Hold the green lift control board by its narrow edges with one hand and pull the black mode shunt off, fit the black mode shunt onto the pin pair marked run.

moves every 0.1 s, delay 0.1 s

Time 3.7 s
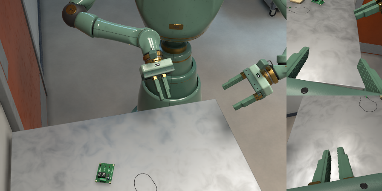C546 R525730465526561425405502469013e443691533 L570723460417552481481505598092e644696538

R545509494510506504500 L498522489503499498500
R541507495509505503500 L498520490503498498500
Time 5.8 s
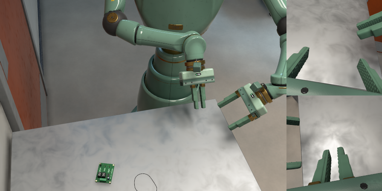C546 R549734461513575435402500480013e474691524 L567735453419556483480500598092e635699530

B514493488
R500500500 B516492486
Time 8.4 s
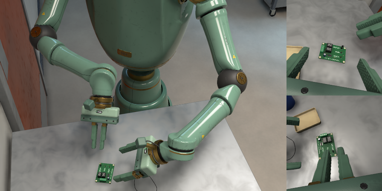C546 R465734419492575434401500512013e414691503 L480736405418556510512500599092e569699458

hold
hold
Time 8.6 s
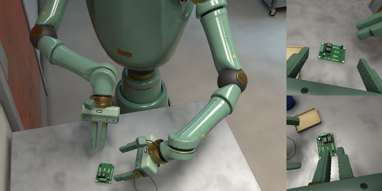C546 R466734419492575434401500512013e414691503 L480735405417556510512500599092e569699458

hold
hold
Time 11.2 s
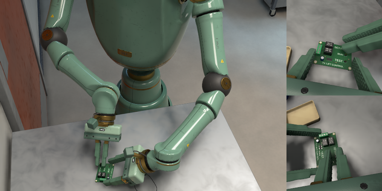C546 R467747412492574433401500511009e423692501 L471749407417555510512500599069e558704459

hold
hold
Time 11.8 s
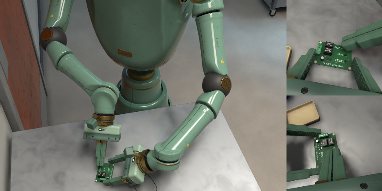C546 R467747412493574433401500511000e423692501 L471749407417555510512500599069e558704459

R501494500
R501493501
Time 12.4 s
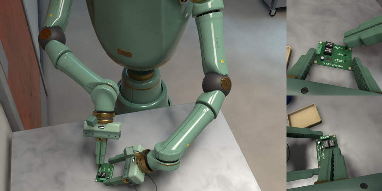C546 R467744412493574433401500511000e422691501 L471749407417555510512500599069e558704459

R502498500
R502499500
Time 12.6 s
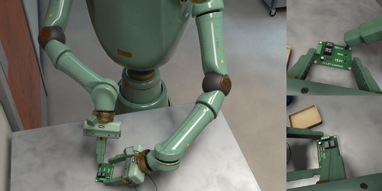C546 R468743412493574433401500511000e422691501 L471749407417555510512500599069e558704459

hold
R499500500500500500510
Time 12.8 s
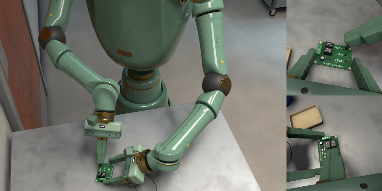C546 R468743412493574433401500511000e422691501 L471749407417555510512500599069e558704459

hold
R498501501
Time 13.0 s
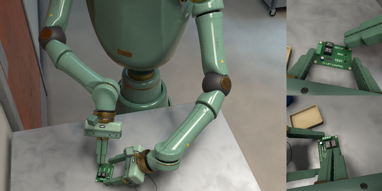C546 R468743412493574433401500511010e422691501 L471749407417555510512500599069e558704459

R499502501
R499503501
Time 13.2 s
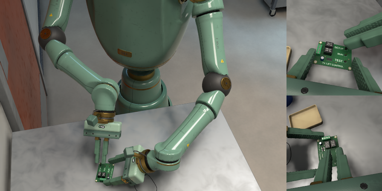C546 R467744412493574433401500511010e422691501 L471749407417555510512500599069e558704459

R499503500
R499504500
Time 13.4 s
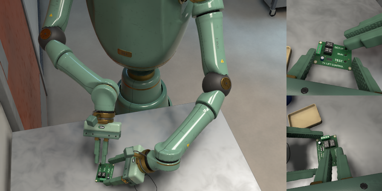C546 R467745412493574433401500511010e422692501 L471749407417555510512500599069e558704459

R500504500
R500504500
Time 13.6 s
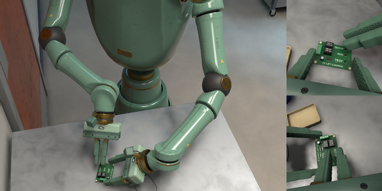C546 R467746412493574433401500511010e422692501 L471749407417555510512500599069e558704459

hold
R501501501
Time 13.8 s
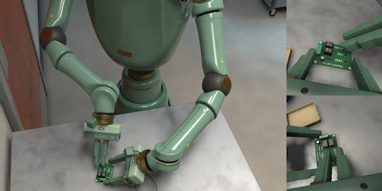C546 R467746412493574433401500511010e423692501 L471749407417555510512500599069e558704459

hold
hold
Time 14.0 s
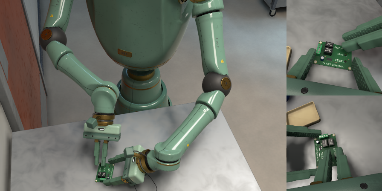C546 R467747412493574433401500511010e423692501 L471749407417555510512500599069e558704459

R500500500500500500490
hold
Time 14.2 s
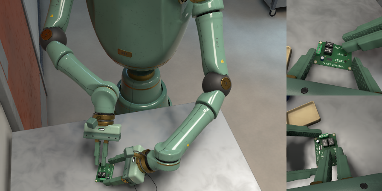C546 R467747412493574433401500511010e423692501 L471749407417555510512500599069e558704459

hold
hold
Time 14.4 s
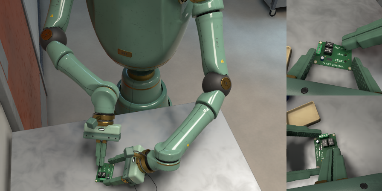C546 R467747412493574433401500511000e423692501 L471749407417555510512500599069e558704459

hold
hold
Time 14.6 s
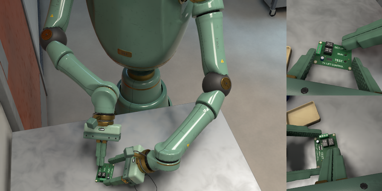C546 R467747412493574433401500511000e423692501 L471749407417555510512500599069e558704459

R500499501
R500498501
hold
R500497500
hold
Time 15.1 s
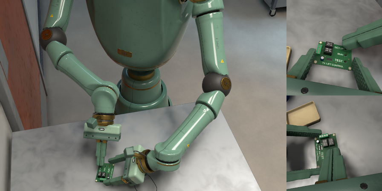C546 R467746412493574433401500511000e423692501 L471749407417554510512500599069e558704459

hold
hold
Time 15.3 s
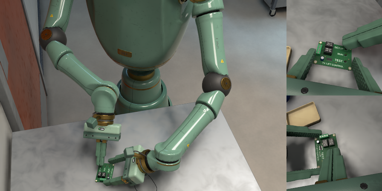C546 R467746412493574433401500511000e423692501 L471749407417555510512500599069e558704459

hold
R500498501
R500496501
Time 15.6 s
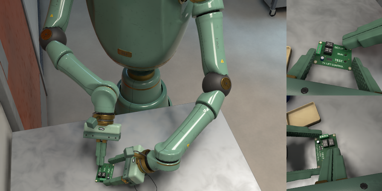C546 R467746412493574433401500511000e422692501 L471749407417555510512500599069e558704459

R500495500
R500496500
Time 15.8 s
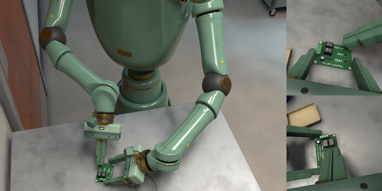C546 R467745412493574433401500511000e422692501 L471749407417555510512500599069e558704459

R501496500
R502497499
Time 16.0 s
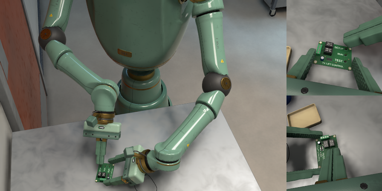C546 R467744412493574433401500511000e422691501 L471749407417555510512500599069e558704459

R505498499
R506499499
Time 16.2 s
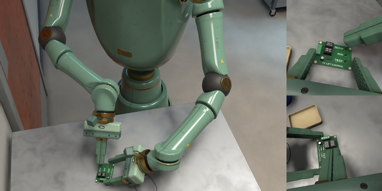C546 R468744411493574433401500511000e423691500 L471749407417555510512500599069e558704459

R506501500
R505502500
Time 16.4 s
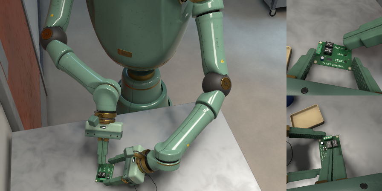C546 R469744411493574433401500511000e424691500 L471749407417555510512500599069e558704459

R504503500
R502503500
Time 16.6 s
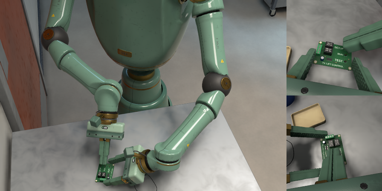C546 R470744411493574433401500511000e425691500 L471749407417555510512500599069e558704459

hold
hold
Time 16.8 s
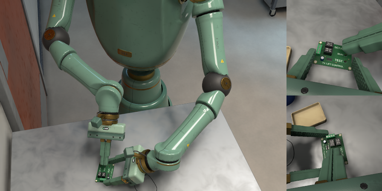C546 R470745411493574433401500511000e426692500 L471749407417555510512500599069e558704459

hold
R500500501
hold
R501501501
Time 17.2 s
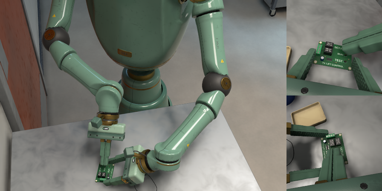C546 R470745411493574433401500511000e425692500 L471749407417555510512500599069e558704459

hold
R500501500
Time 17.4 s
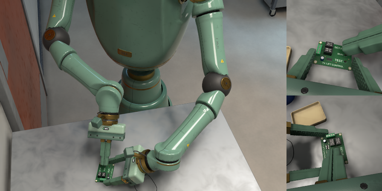C546 R471745411493574433401500511000e426692500 L471749407417555510512500599069e558704459

R500502500
R500502501
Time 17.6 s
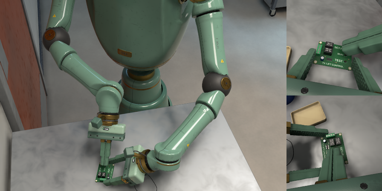C546 R471746411493574433401500511000e426692500 L471749407417555510512500599069e558704459

R500502501
hold
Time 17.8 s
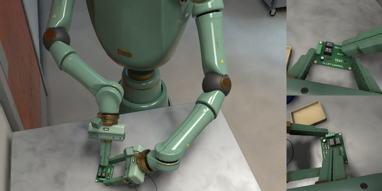C546 R471746411493574433401500511000e426692500 L471749407417555510512500599069e558704459

hold
R500503500
R500505500
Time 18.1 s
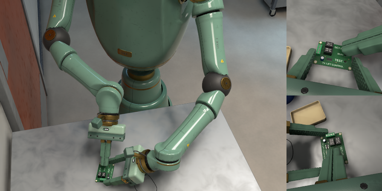C546 R471746411493574433401500511000e426692500 L471749407417555510512500599069e558704459

R500506501
R500506501
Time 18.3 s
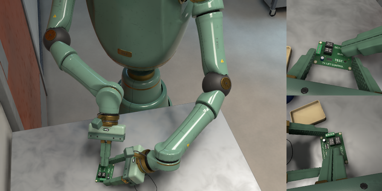C546 R471747411493574433401500511000e426692500 L471749407417555510512500599069e558704459

hold
hold
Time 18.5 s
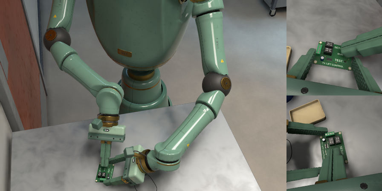C546 R471747411493574433401500511000e426692501 L471749407417555510512500599069e558704459

R500502500
R500500500
hold
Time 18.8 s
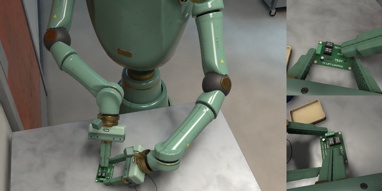C546 R471747411493574433401500511000e426692501 L471749407417555510512500599069e558704459

hold
R500500500500500500510 L500499501500500500523
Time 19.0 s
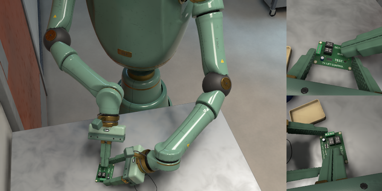C546 R471747411493574433401500511000e426692501 L471749407417555510512500599069e558704459

R500500500500500500509
L500499500
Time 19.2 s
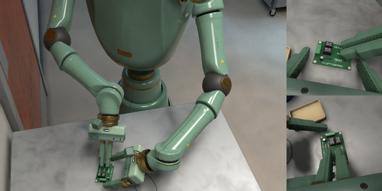C546 R471747411493574433401500511008e426692500 L471749407417555510512500599092e559704459

R500499501
R500494503 L502494500
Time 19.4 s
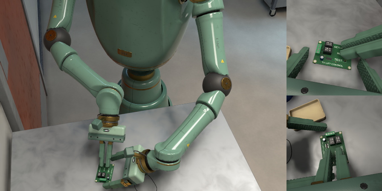C546 R471747411493574433401500511008e426692501 L471749407417555510512500599092e558704459

R501487508 L507487499
R502478514 L513478499
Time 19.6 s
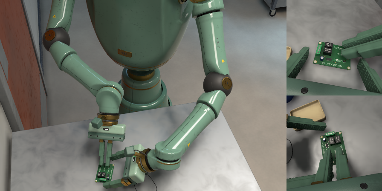C546 R471745413493574433401500511008e424692501 L472747407417555510512500599092e561703459

R502470519 L518470499
R502467522 L522467498
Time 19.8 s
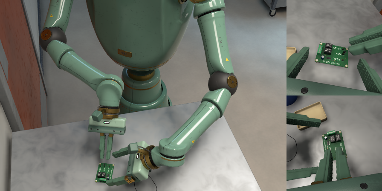C546 R471738417493574433401500510008e420692502 L476740406417555509512500599092e566701459

R502469523 L523469498
R502473520500500500532 L521474498
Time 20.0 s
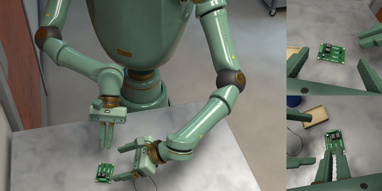C546 R471733421493574433401500510008e419692502 L480735406417555509511500599092e569700458

R502481515 L515481499
R501489509 L508488499
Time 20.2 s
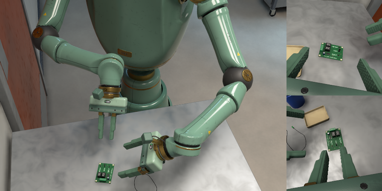C546 R472728425493574433401500510037e416692503 L485730406417555509512500599092e573697458

hold
L501499501
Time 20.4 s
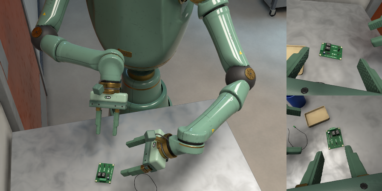C546 R472726426493574433401500510040e415692503 L486728405417555510512500599092e575696458

R500499500 L500500501
hold
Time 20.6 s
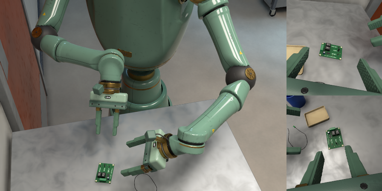C546 R472726426493574433401500510040e415692503 L486728405417555510512500599092e576696458

hold
hold
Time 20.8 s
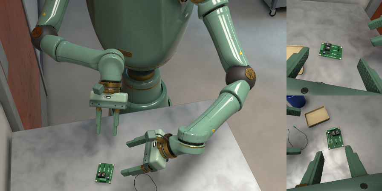C546 R472726426493574433401500510040e415692503 L486728405417555510512500599092e575696458

hold
hold
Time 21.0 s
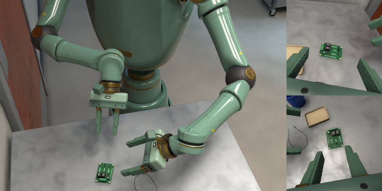C546 R472726426493574433401500510040e415692503 L486728405417555510512500599092e575696458

hold
hold
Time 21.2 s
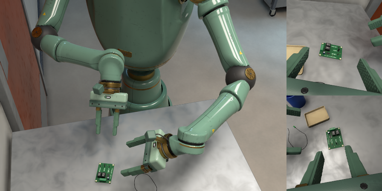C546 R472726426493574433401500510040e415692503 L486728405417555510512500599092e575696458

hold
hold
